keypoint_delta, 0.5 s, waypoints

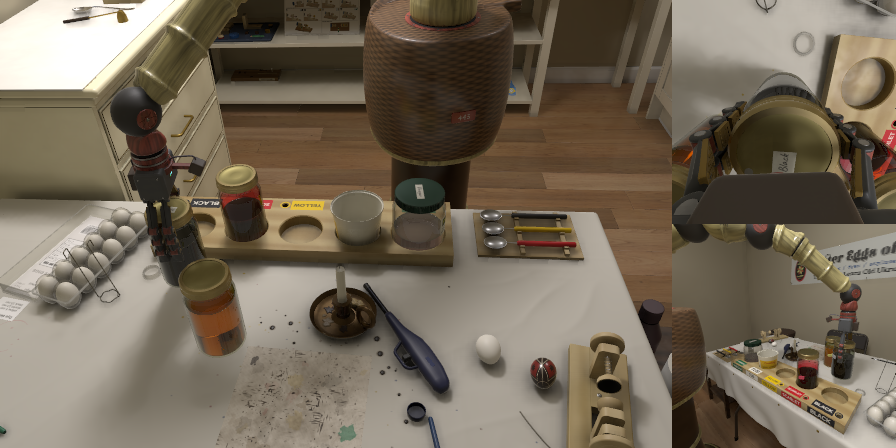R -357 701 848, 0 100 1, -2 -1 100, 93. Camera 837, -4 63 78, 100 6 0

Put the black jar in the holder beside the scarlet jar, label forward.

R499483499500499514500499487
